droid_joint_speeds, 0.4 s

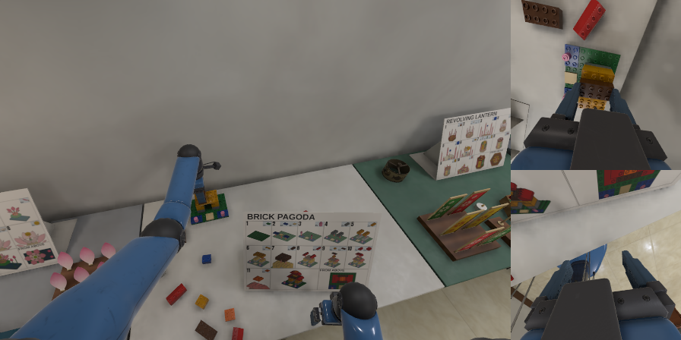R joints 2 -33 136 0 -103 0, 232 -221 72, 0 0 -100, -3 -100 0, 94. L joints 1 43 49 0 -92 104, 672 228 95, 0 0 -100, 97 26 0, 56. Torso joints 660. Base. Camera 110 0 846, 68 0 -73, 0 -100 0

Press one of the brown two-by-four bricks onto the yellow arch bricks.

[0.00, 0.00, 0.00, 0.00, 0.00, 0.00, 0.00, 0.00, 0.01, -0.01, 0.00, 0.01, 0.00, 0.24, 0.000, 0.000, 0.000, 0.000]
